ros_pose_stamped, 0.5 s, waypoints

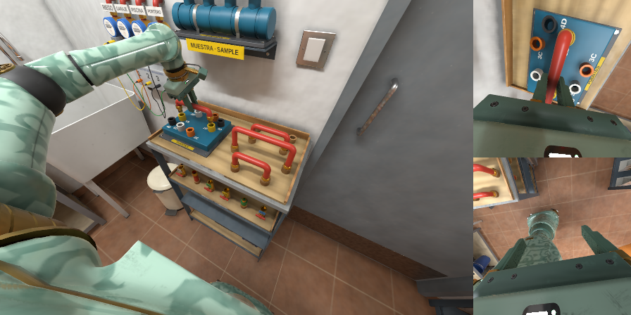R 319 -199 352, 0 0 -100, 0 -100 0, 110. L 578 405 135, 24 -2 -97, -97 8 -24, 19. Camera 157 33 444, 61 28 -74, 42 -91 0
right_pose: {position: {x: 0.3191, y: -0.1992, z: 0.3521}, orientation: {x: 1.000, y: 0.000, z: 0.000, w: 0.000}}
right_gripper: {position: 0.1100}
left_pose: {position: {x: 0.5785, y: 0.4046, z: 0.1347}, orientation: {x: -0.674, y: 0.729, z: -0.090, w: 0.081}}
left_gripper: {position: 0.0188}

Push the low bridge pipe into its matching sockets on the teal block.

right_pose: {position: {x: 0.3192, y: -0.1995, z: 0.3520}, orientation: {x: 1.000, y: 0.000, z: 0.000, w: 0.000}}
left_pose: {position: {x: 0.5774, y: 0.4033, z: 0.1150}, orientation: {x: -0.677, y: 0.726, z: -0.090, w: 0.081}}
left_gripper: {position: 0.0000}
